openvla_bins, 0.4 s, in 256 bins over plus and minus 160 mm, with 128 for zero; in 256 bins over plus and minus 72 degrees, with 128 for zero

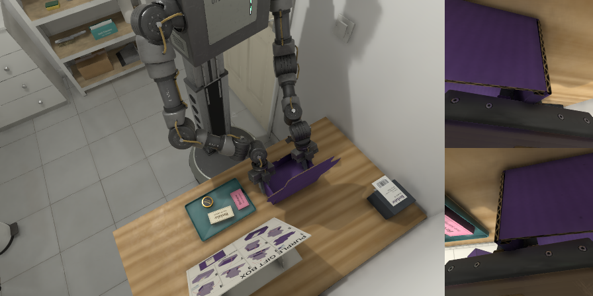R 191 186 1147, 24 83 51, 87 -41 27, 13. L 398 90 1190, 34 78 53, 87 -47 13, 14. Base. Camera 1851, -6 -51 -86

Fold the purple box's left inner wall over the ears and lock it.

128 126 124 128 128 128 65 128 121 118 128 128 128 67 128 128 128
